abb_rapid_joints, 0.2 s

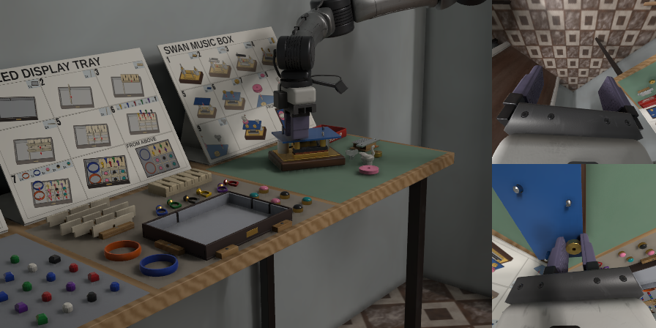R joints 48 74 -54 70 81 -82 -124, 464 -657 84, 0 0 -100, 89 45 0, 23. L joints 88 10 -83 91 88 -97 81, 497 -48 232, 0 0 -100, 0 -100 0, 94. Torso joints 369. Base. Camera 1998 -544 479, -95 -14 -29, -14 99 -3
T_ROB_R: MoveAbsJ [48.1,73.8,-53.5,69.9,81.2,-82.4,-123.6], vmax, fine, tool0;
T_ROB_R: g_MoveTo 23.3;
T_ROB_L: MoveAbsJ [87.7,9.6,-82.5,90.7,87.8,-97.1,80.8], vmax, fine, tool0;
T_ROB_L: g_MoveTo 94.0;
Set_torso [369.1];
Set_base [0.0,0.0,0.0];

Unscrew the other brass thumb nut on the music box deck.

T_ROB_R: MoveAbsJ [48.1,73.8,-53.4,69.9,81.2,-82.5,-150.6], vmax, fine, tool0;
T_ROB_R: g_MoveTo 35.3;
